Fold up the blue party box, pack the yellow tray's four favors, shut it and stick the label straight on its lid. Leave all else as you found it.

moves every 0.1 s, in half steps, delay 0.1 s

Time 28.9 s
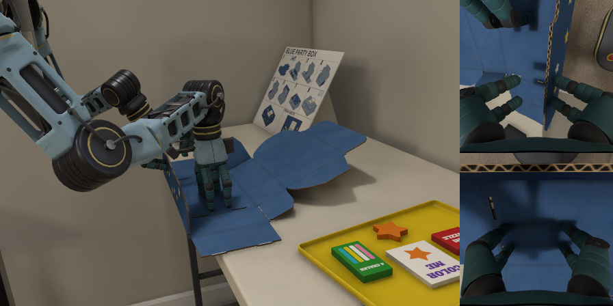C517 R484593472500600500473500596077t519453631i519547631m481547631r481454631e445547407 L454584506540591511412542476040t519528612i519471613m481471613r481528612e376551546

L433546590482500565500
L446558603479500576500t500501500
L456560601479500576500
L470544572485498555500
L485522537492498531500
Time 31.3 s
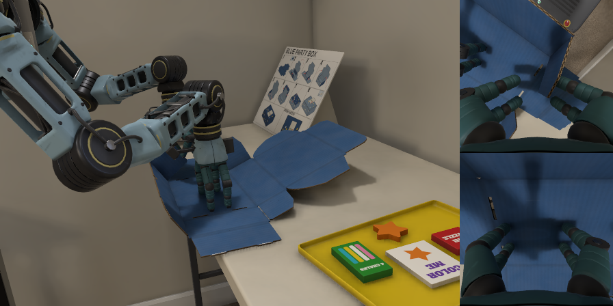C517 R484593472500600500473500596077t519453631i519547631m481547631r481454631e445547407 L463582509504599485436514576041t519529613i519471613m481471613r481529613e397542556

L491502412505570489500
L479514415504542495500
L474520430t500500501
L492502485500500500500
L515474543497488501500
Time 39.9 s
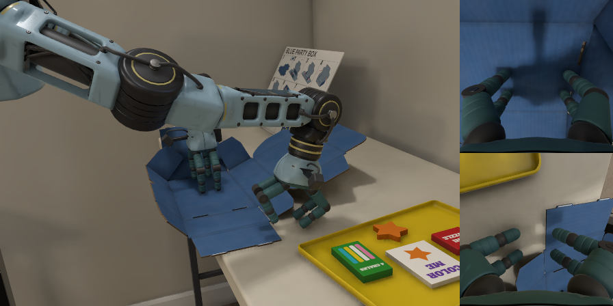C517 R519595436469595492408468476041t519471613i519529613m481529613r481472613e469521410 L478593498500600500473500596080t519548631i519452631m481451631r481548631e421530549

Lt500499501
hold
R500500500500500500500 Lr500500501
hold
Lm500501500
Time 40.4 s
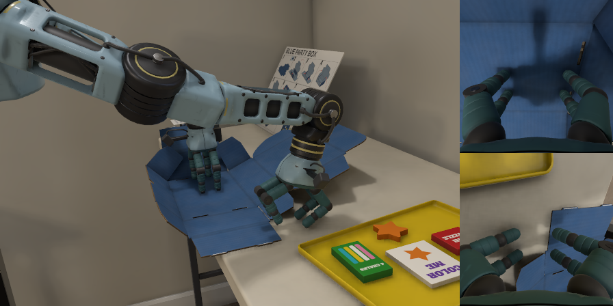C517 R520595435470595492408469475041t519471613i519529613m481529613r481472613e469521410 L478593498500600500473500596080t519548631i519452631m481452631r481548631e421530549

hold
R494500517
R487502547
R475494561504512497500
R467478551509534491500 Lt500498500
R461464530514552485500
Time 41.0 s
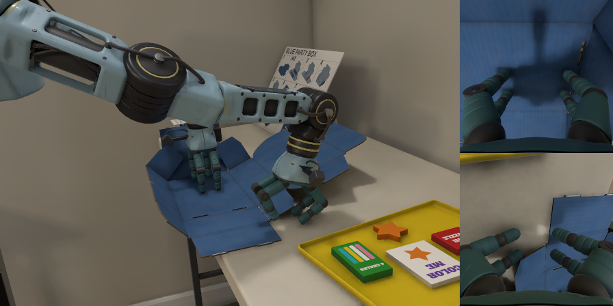C517 R516594444471596495406471481041t519471613i519529613m481529613r481472613e468524409 L478593498500600500474500596080t519548631i519452631m481452631r481548631e421530549

R458454524518572482500 Li500498500r500501500
R453452533516590481500
R455456552510604485500
R462462571503610488500
R474472583497612496500 Lt500498500m500501500r500501500
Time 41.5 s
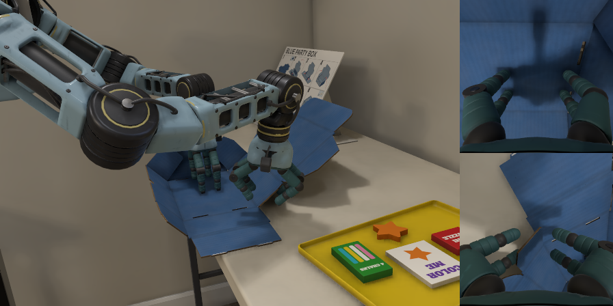C517 R509586451488598515407483533041t519471613i519529613m481529613r481471613e458535393 L478593498500600500473500596080t519548631i519452631m481452631r481548631e421530549

R484482590493612506500
R494496592490602511500
R500506593492588512500 Li500497501
R504526588494560508500 Lr500501500
R507542579496532503500
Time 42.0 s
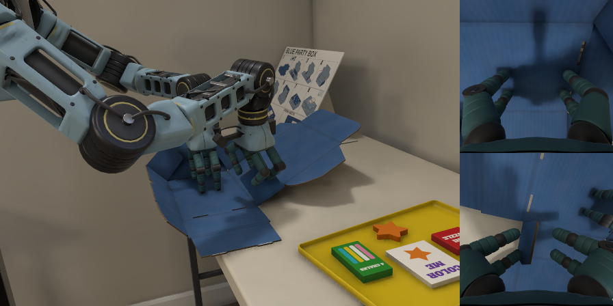C517 R507584470496599515456485588041t519471613i519529613m481529613r481471613e457537409 L478593498500600500474500596080t519548631i519452631m481452631r481548631e421530549

R503522535498508499500
R498478477501492498500 Lm500499500
R498438430504482497500 Li500498500r500502500
R500418411504476497500
R502418412503488499500
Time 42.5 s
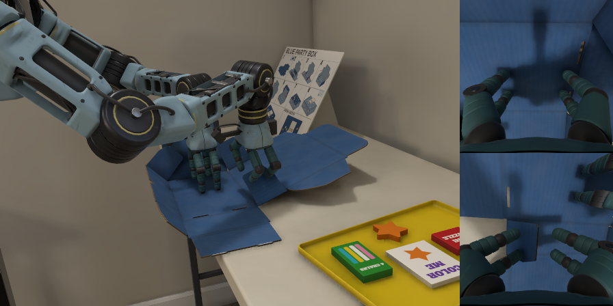C517 R507582471496599515458485589041t519471613i519529613m481529613r481472613e457537405 L478593498500600500474500596080t519548631i519451631m481452631r481547631e421530549

R499426422499506502500e498498448
R490446429496534505500e491504454 Lr500502500
R478468434493558506500e488502446 Lr500503500
R468488436490572506500e489494430
R464496436489580508500e491482421 Lt500499500
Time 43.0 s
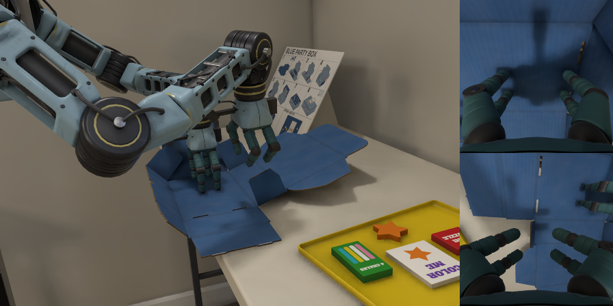C517 R505569455498599514475486596041t519471613i519529613m481529613r481472613e456537393 L478593498500600500474500596080t519548631i519452631m481452631r481547631e421530549

R461500437489582508500e495474418 Lt500499501e493510492
R461500437489582508500e493470421
R460500439489582508500e491470427
R460500439491582509500e484476435 Lr500501500
R451512439491582509500 Lr500499500
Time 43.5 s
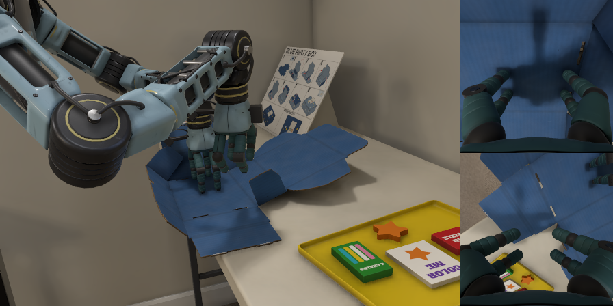C517 R496569440500600507541494591041t519471613i519529613m481529613r481472613e453532376 L478593498500600500474500596080t519548631i519452631m481452631r481550631e421531548

R441528439489582508500
R431544440489582508500 Li500498500r500498500
R426550442490582506500 Lt500499500
R426552442490580506500 Lr500499500
R426552445490580506500
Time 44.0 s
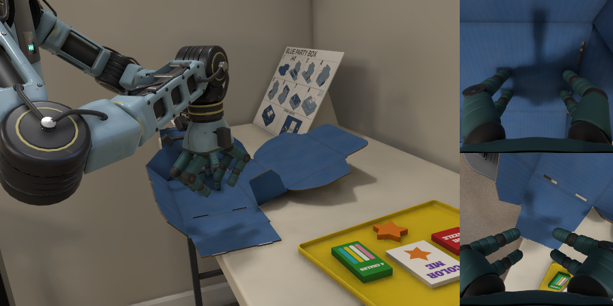C517 R484576429498600501582501557041t519471613i519529613m481529613r481472613e441533365 L478593498500600500474500596080t519548631i519452631m481452631r481548631e421531548

R437570459493560506500 Lt500500501
R453594482496534505500
R470586497
R485554504
R494520504 Li500498501
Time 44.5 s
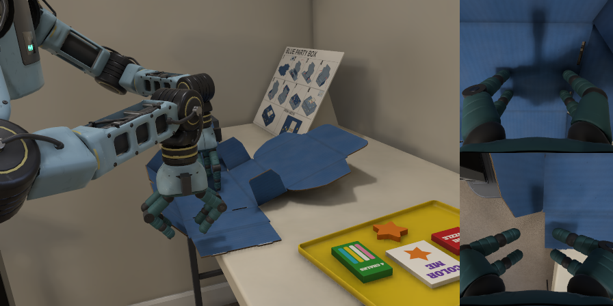C517 R473592422495600499596506527041t519471613i519529613m481529613r481472613e432535361 L478593498500600500474500596080t519548631i519452631m481452631r481548631e421531548

hold
Lm500498501
Lt500499500
Lm500499500
Lm500500499
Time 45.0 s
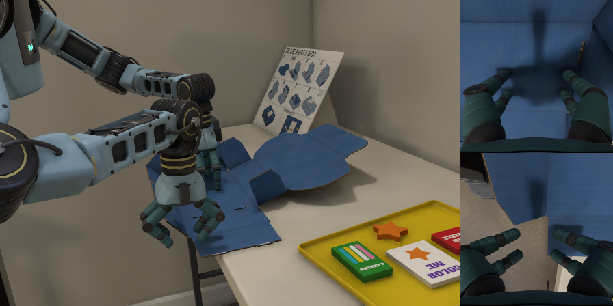C517 R472594423495600499596506527041t519471613i519529613m481529613r481472613e432536361 L478593498500600500474500596080t519548631i519452631m481451631r481548631e421531548

R502498501 Li500498500m500500499
R503498504
hold
hold
R500500500
Lm500500501
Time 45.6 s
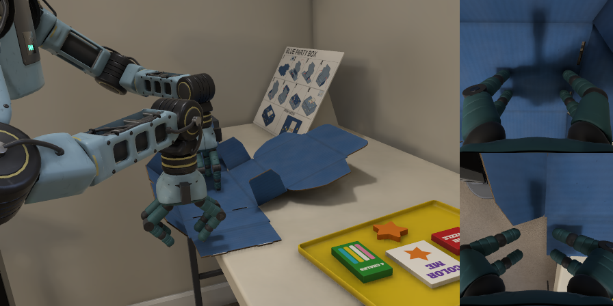C517 R473593423495600499596506527041t519471613i519529613m481529613r481472613e432536362 L478593498500600500474500596080t519548631i519452631m481451631r481548631e421531548

hold
R498500510
R491502538 Lm500501500
R490496562503492499500
R509478569510466498500
R529460565517438497500
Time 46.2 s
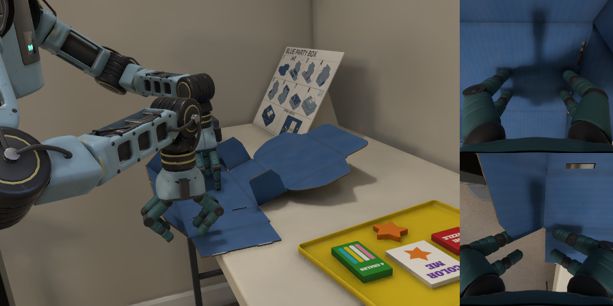C517 R472592431495600500594505533041t519471613i519529613m481529613r481472613e434539367 L478593498500600500474500596080t519548631i519452631m481451631r481548631e421531548

R536450564525414494500
R530452572526400492500
R517458581525394490500 Lt500499500
R501466587521390488500
R483476587514390485500 Li500497500
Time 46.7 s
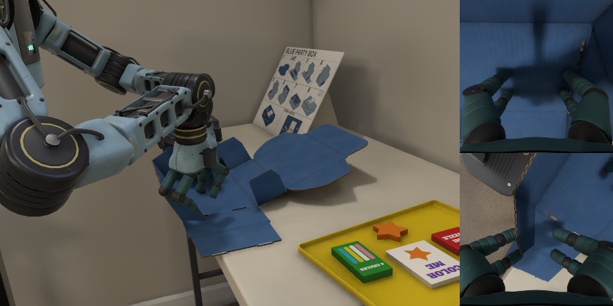C517 R477583447496599514549490586042t519471613i519529613m481529613r481472613e444537372 L478593498500600500474500596080t519548631i519452631m481452631r481548631e421531548

R467484584510394485500
R453494580505406485500t500501499 Lm500501500
R444506575502424487500 Lr500500501
R438524566499454493500 Lm500502501
R449526547
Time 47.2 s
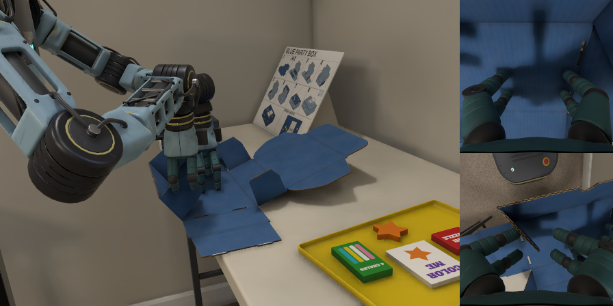C517 R468583463496599514486485598041t519472613i519529613m481529613r481472613e450539383 L478593498500600500474500596080t519548631i519452631m481451631r481548631e421531548

R491500505500502500500
R535464464501514503500
R555436435503522504500
R552426423505522504500
R538430416509512504500
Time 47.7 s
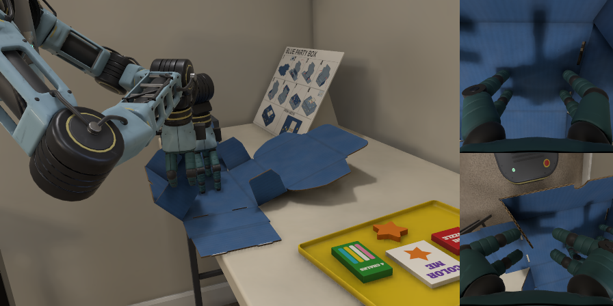C517 R472576457496599516494484599041t519472612i519529613m481529613r481472613e450536378 L478593498500600500474500596080t519548631i519452631m481451631r481548631e421531548

R527446406518500504500 Li500498501
R521478390533490505500 Lm500503500
R518506378546484506500
R517520371553480505500 Lt500499501
R518530374554478503500
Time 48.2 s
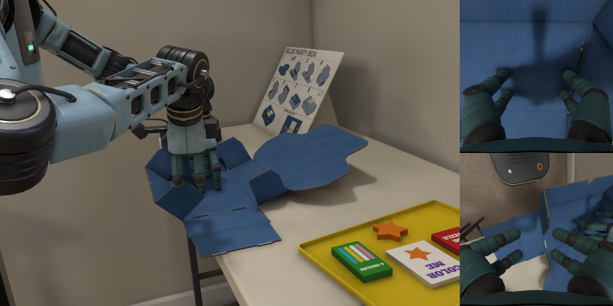C517 R476572434489591540490459591041t519472612i519529613m481529613r481472613e438519351 L478593498500600500474500596080t519548631i519452631m481453631r481548631e421531548

R517552386551480500500e445414438 Lm500501500
R512576404545484499500 Li500497500m500499500r500499500
R508600428533490500500
R503600453520494501500 Lm500498500
R498572477509496500500 Li500497500
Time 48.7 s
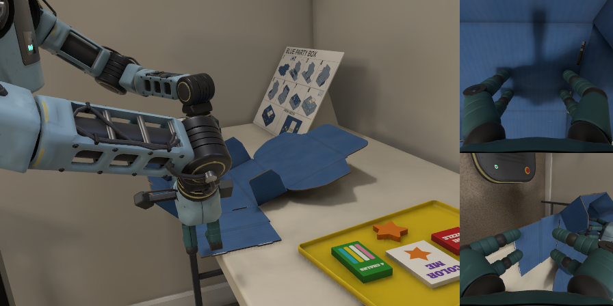C517 R479587415483575564481434573041t519472612i519529613m481529613r481472613e428514345 L478593498500600500474500596080t519548631i519452631m481453631r481548631e421531548

hold
R497510501500498500500
Lm500498500
Lt500499500
R499502502
R497518505 Lm500497500
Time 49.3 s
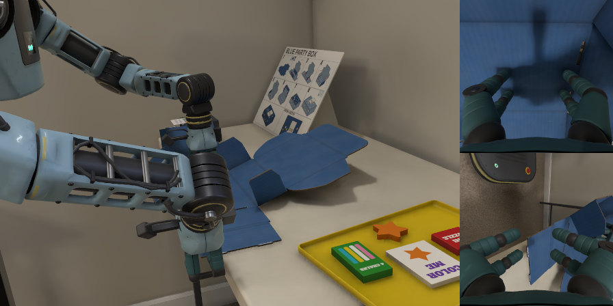C517 R479592414482574565480433571041t519472612i519529613m481529613r481472613e428518346 L478593498500600500474500596080t519548631i519452631m481453631r481548631e421531548

R498540510
R490542535
R483526569
R483486572496500498500
R493442552493500497500 Lt499500500r500500499
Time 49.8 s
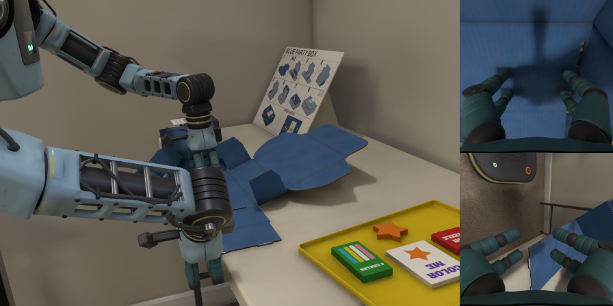C517 R477598421482574565480433571041t519472612i519529613m481529613r481472613e428524350 L478593498500600500474500596080t519548631i519452631m481453631r481548631e421531548

R515416534 Lm500497500
R536410532496500498500
R548414543
R552418554t500499501 Lr500500501
R545422564
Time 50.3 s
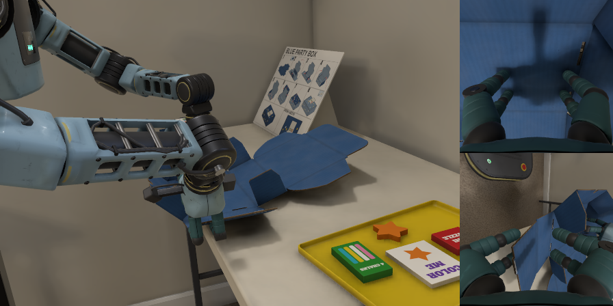C517 R482581430483577562479436574041t519472612i519529613m481529613r481471613e434522351 L478593498500600500473500596080t518548631i519452631m481452631r481548630e421531548

R536426573
R523430582500500500500
R513436588496500498500 Lt500500501m500496500
R498448597490500498500
R485460601485500495500 Lm500497500
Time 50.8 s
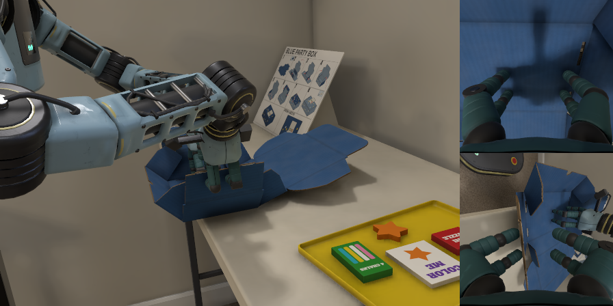C517 R488565448483578560479438575042t519471613i519529613m481529613r481471613e444527361 L478593498500600500473500596080t518548631i519452631m481451631r481548631e421531548

R473476607478500494500
R471492608475500492500t500501499
R471510608478500494500 Lt500499500
R471522603485500495500 Lm500498500
R485514550
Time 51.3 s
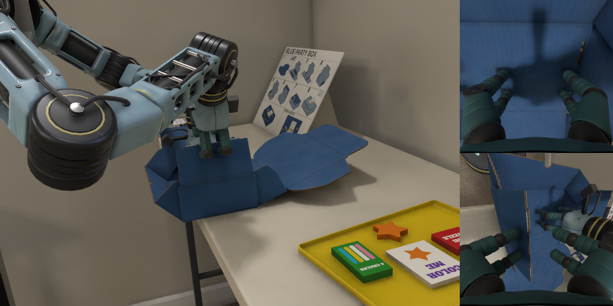C517 R483564468486587548477450584041t519472613i519529613m481529613r481471613e454532379 L478593498500600500473500596080t518548631i519452631m481451631r481548631e421531548

R506494478501500498500
R523484415514500502500 Lm500499500
R531490384528500507500 Lt501500500r500501500
R532506378531500508500t500499501 Lt501501500
R533522380527500508500 Lm500500499
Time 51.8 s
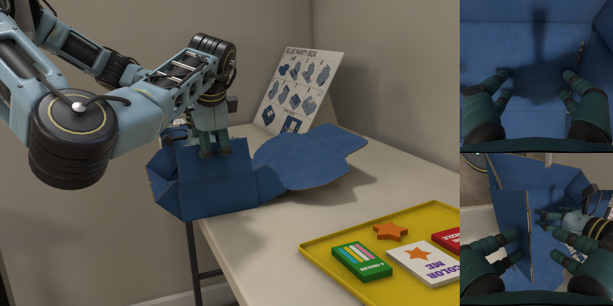C517 R485563459485583554478444580041t519472612i519529613m481529613r481472613e448529366 L478593498500600500473500596080t519548631i519452631m481451631r481548631e421531548

R533524385 Li500498500m500500499
R533516389508500502500 Lm500501500
R541502404504502497500
R552492423503502495500
R574496456506506492500
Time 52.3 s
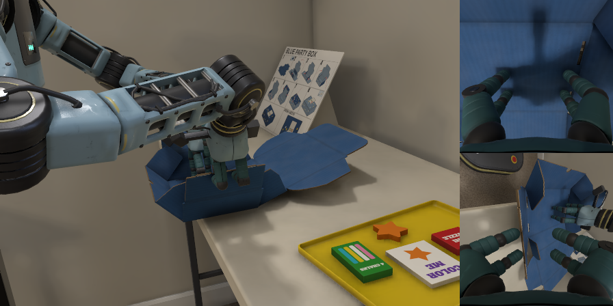C517 R493566436484576563479435573042t519471613i519529613m481529613r481472613e441522355 L478593498500600500474500597080t519548631i519452631m481451631r481549631e421531548

R597508487508508488500
R611522509510510485500 Li500498501
R617528520510510483500 Lt500499500r500499500
R620530522511512481500
R619530524511512481500
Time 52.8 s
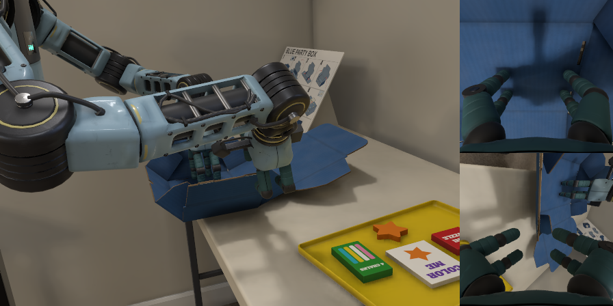C517 R515569433494572569477432569042t519471613i519529613m481529613r481472613e450528366 L478593498500600500474500597080t519548631i519452631m481451631r481549631e421531548

R612532540511512481500
R597534562511512481500
R584536584512514479500 Li500498501
R574538595512514479500
R568542599510512483500
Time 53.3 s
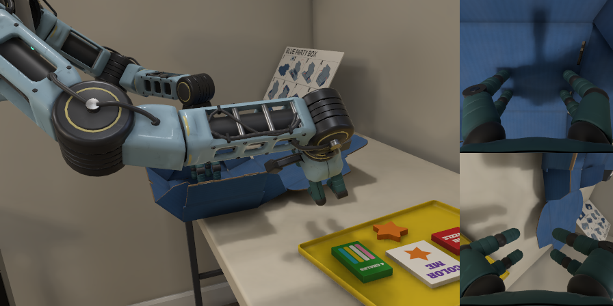C517 R537575444509564576473428564042t519471613i519529613m481529613r481472613e460530386 L478593498500600500474500597080t519548631i519452631m481452631r481548631e421531548

R564550597507510486500 Lt499500501
R547544578
R523528549 Lr500499501
R503510535
R492502540
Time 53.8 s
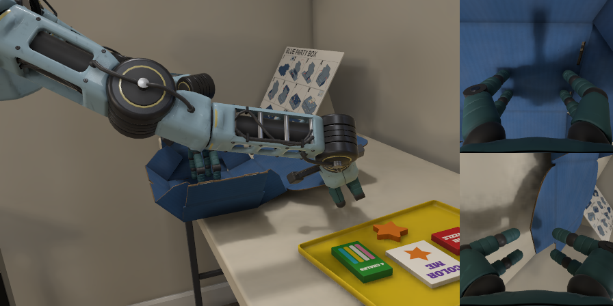C517 R548584460518560578471427562042t519471613i519529613m481529613r481472613e467525405 L478593498500600500473500596080t518548631i519452631m481452631r481548631e421531548

R486500553 Li500498500
R484500561
R485500550
R490500531 Lr500499500
hold
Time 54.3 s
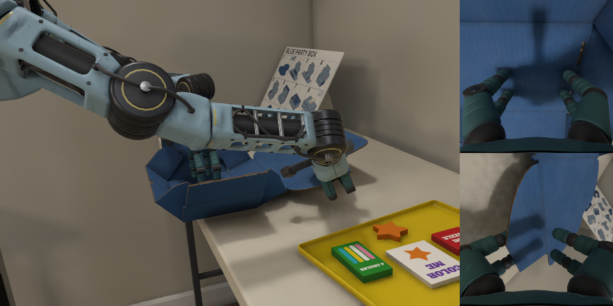C517 R545584470518560578471428563042t519471613i519529613m481529613r481472613e465528407 L478593498500600500473500596080t518548631i519452631m481452631r481548631e421531548

hold
hold
R498496499502496496500t500501499i500499499m500499499r500501499
R487478494509480486500t500503497i500497497m500497497r500503497
R477460487516464472500
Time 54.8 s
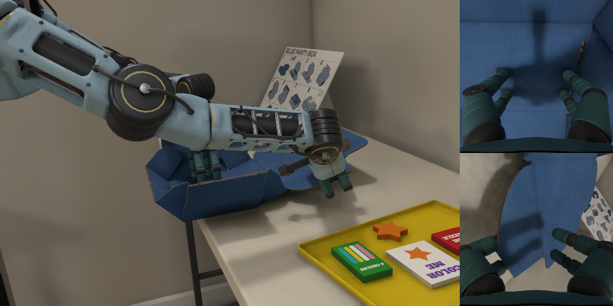C517 R545583471517559579467427561039t519472612i519528612m481528612r481473612e465528407 L478593498500600500473500596080t518548631i519452631m481452631r481548631e421531548

R467450485519450465500t500503498i500497498m500497498r500503498 Lt500500499
R464450483518444462500t500503498i500497498m500497498r500504498
R463454485516442461500t500504499i500496499m500496499r500504499
R461458484513442464500r500504499
R462460482508442464500t500505500i500495500m500495500r500505500
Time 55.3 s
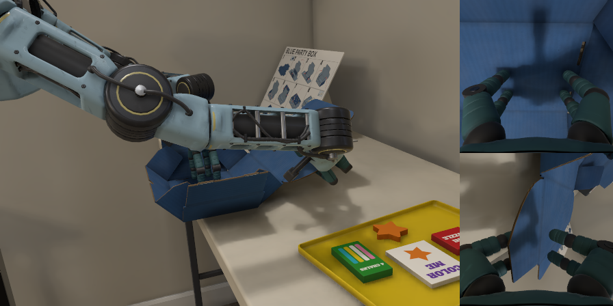C517 R537573467498546589430436532029t519477609i519523609m481523609r481477609e466526404 L478593498500600500473500596080t518548630i519452631m481452631r481548631e421531548

R460462481503442466500t500505500i500495500m500495500r500505500 Lt500500501
R460466481496442467500t500505500i500495500m500495500r500499500
R459468483490444469500t500505500i500495500m500495500r500498500
R458470482488446470500i500495500m500495500
R455472483483448470500t500500499i500495500m500495500e503492475
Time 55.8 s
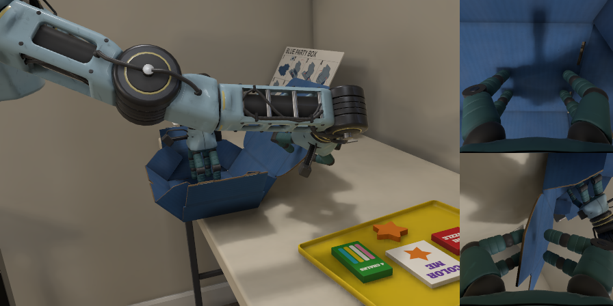C517 R529566463474552581410457499016t519484610i519516609m481516609r481478609e469521404 L478593498500600500473500596080t518548631i519452631m481452631r481548631e421531548

R453476482480452473500i500495500m500495500
R450478480477456474500i500495500m500495500
R449480482478466472500i500495500m500495500 Lt501500500
R446482483484474468500i500495500m500495500
R445486485494486466500i500495500m500495500
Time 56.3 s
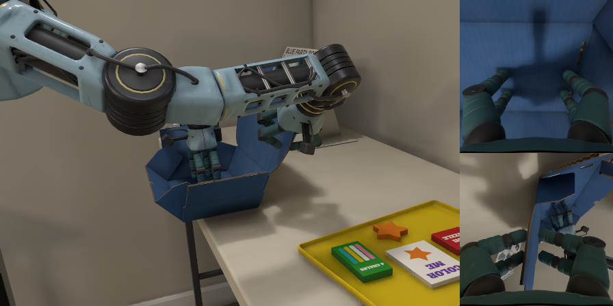C517 R518561459466570563406475477010t519482609i519509609m481509609r481478609e467523393 L478593498500600500474500596080t519548631i519452631m481452631r481548631e421531548

R445490485504492464500i500500499m500499499r500501499 Lm500501501
R447492486508496464500t500505497i500495496m500495496r500508496
R452494488509498467500t500509494i500491491m500491491r500514491
R468496493t500510493i500488489m500488489r500516489 Lt500500501
R481498498505500489500t500505497i500493494m500493494r500509495
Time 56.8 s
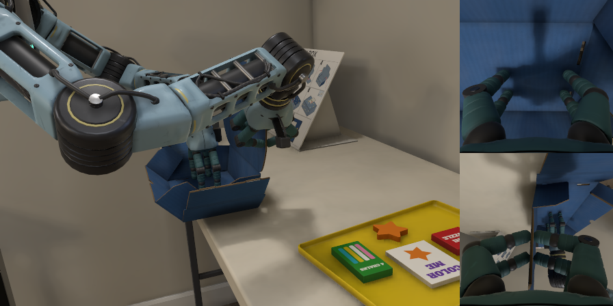C517 R508560456482575564404500474000t519488606i519502605m481501603r481486605e456529377 L478593498500600500474500596080t519548631i519452631m481452631r481548631e421531548

Ri500494495r500506497
Rt500504497i500493494m500495496 Lm500501500
R499498502 Lr500501500
Lt500499500
R497500501m500495495
R496502500
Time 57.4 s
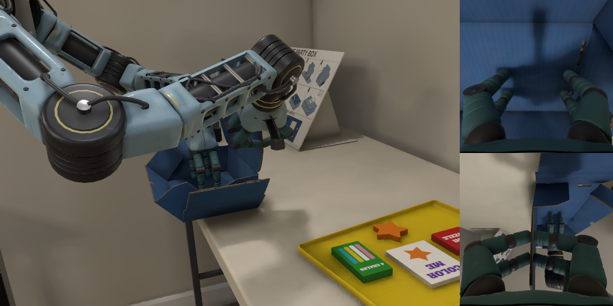C517 R508560456484574565404502474000t519488606i519502604m481500604r481486606e455530376 L478593498500600500474500597080t519548631i519452631m481452631r481548631e421531548

R492506498498500499500t500504498 L495498502
R492508498r500506497 L495468502
R492508498 L496428500
R491508500497500501500 L496392500i500501500
L494400499m500499500
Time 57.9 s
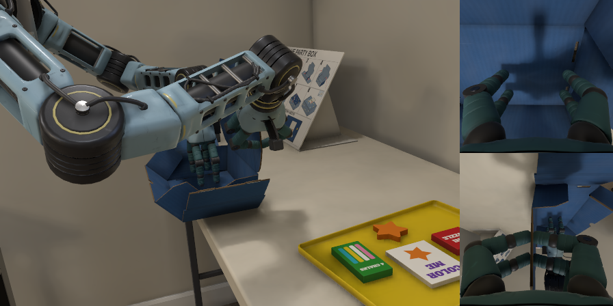C517 R507560455484575565404502474000t519488606i519502604m481500603r481486605e454530375 L477584498500600500473500596081t519548631i519450631m481453631r481548631e421529550

L496436500
hold
Rm500494495r500505499 Lt500501500
hold
hold
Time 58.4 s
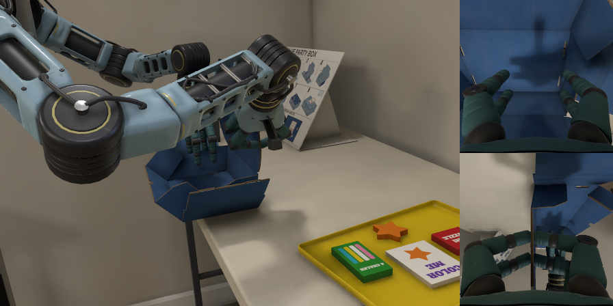C517 R507560456484575564404502474000t519488606i519502604m481500603r481486605e454530375 L477576498500600500473500596081t519548631i519451631m481452631r481548631e423527551

hold
hold
Ri500493493m500494494 L496500503
hold
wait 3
L487476509481480502500t500493495i500509492m500509492r500491492
